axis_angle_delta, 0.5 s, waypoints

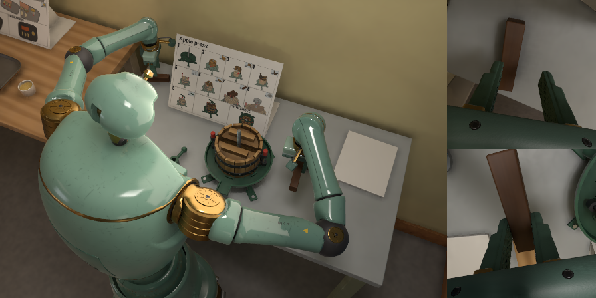R 443 -333 955, 1 -1 -100, -28 96 -1, 23. L 589 404 841, -2 0 -100, -88 -48 2, 42. Base. Camera -188 -516 2015, 44 33 -84, 58 -82 -2

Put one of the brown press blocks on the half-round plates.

right position: 1.3 14.4 2.7; rotation: 0.09 -0.05 -0.99 3.7; gripper: 0.0
left position: 1.8 1.5 -0.3; rotation: 0.16 -0.21 0.96 1.8
base: 0.0 0.0 0.0
